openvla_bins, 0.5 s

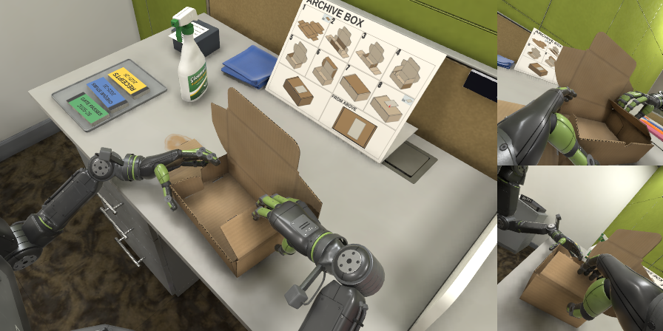R 41 131 786, -32 27 91, -52 -85 7, 63, tips 14 9 124, 21 84 126, 4 91 125, -13 85 122, -27 86 109. L -120 44 904, 75 63 -17, -66 72 -21, 96, tips 15 24 117, 21 -118 117, 6 -120 117, -6 -119 115, -28 -111 98. Base. Camera 781, 1 -65 -76

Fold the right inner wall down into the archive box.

122 128 141 110 140 118 141 128 130 128 128 125 128 128 121 128 128 126 128 128 127 128 128 128 128 128 128 128 255 128 128 128 128 128 128 128 128 128 128 128 128 128 128 128 128 128 128
